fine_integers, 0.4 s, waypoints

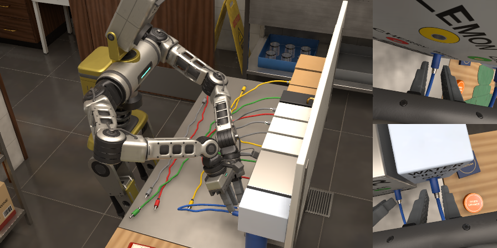R 542 -324 196, 46 -16 -88, 0 -98 18, 23. L 540 -207 107, 44 -54 -71, 2 -79 61, 23. Base. Camera 812 -1283 1297, -31 72 -62, 93 36 -4
54211,-32395,19645,28807,620,6952,2336,54047,-20748,10684,24307,2218,5545,2336,0,0,0

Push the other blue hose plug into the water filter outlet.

48739,-30877,23386,27809,-3890,6955,2336,49034,-10562,16370,25445,6324,5775,2336,7,-1,1
